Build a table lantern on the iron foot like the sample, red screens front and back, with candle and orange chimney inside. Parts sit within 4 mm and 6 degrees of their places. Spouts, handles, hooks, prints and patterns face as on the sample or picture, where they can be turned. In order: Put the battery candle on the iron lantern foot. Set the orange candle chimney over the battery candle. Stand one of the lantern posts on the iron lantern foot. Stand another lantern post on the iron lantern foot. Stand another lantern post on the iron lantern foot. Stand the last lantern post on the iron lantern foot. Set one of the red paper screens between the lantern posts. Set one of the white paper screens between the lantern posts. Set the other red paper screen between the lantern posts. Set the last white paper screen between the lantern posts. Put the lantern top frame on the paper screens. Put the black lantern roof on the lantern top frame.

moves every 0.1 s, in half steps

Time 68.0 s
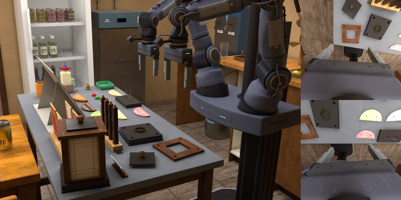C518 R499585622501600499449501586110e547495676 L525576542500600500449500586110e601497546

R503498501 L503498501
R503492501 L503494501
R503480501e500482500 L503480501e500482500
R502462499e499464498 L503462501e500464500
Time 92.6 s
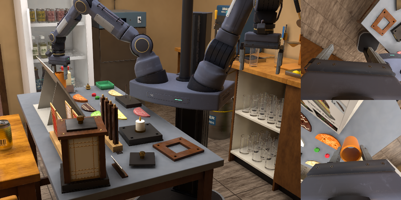C518 R378614710499600500405499532057e426507669 L594562531500600500413500549110e606481605

R610482471
R600488452
R587490432
R575492418
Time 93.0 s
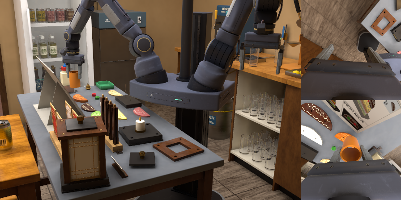C518 R399611700499600500405499532057e440493668 L594562531500600500413500549110e606481605

R570492414
R568492410e563462490
R570492409
R570492409
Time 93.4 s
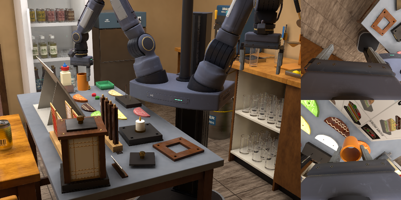C518 R414610681499600500405499532057e453485666 L594562531500600500413500549110e606481605

R567492412
R567492412
R568492410
R568492410500500500500
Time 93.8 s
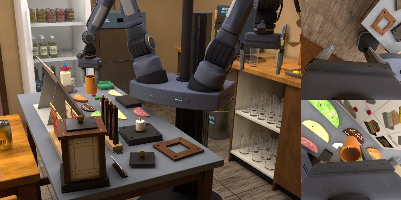C518 R428608661500600500405500532057e464481672 L595562531500600500413500549110e606481605

R568492410
R567492412
R568492410e510494467
R568492410e516490444
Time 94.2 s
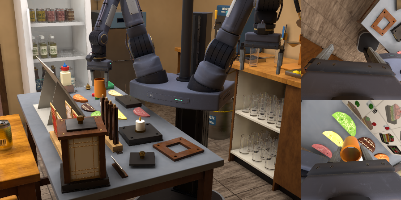C518 R442607642499600501405499532057e466480672 L595562531500600500413500549110e606481605

R569492412
R569492412
R568492410
R569492408
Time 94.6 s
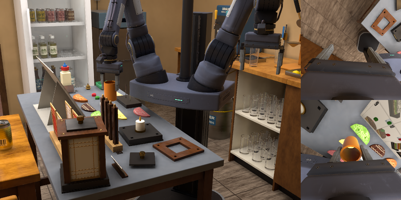C518 R457606623499600501405499531057e472478657 L595562531500600500413500549110e606481605

R570492409
R568492410
R567492409
R567492409
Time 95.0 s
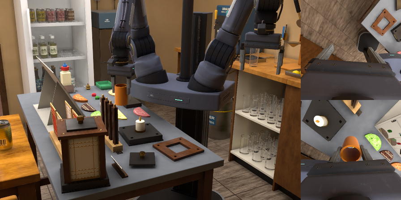C518 R469604606499600501405499532057e481479644 L595562531500600500413500549110e606481605

R570492409
R569496408e552518440
R567500412
R558508427
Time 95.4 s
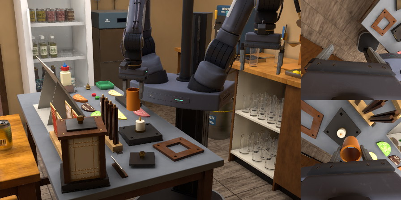C518 R485604584499600501405499532057e492483631 L595562531500600500413500549110e606481605

R546514442
R525510469499500498500
R506504491
hold
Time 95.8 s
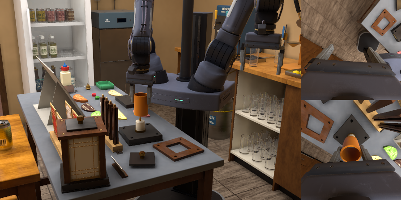C518 R492606576500600500405500532057e496486625 L595562531500600500413500549110e606481605

hold
hold
hold
R498498504
hold
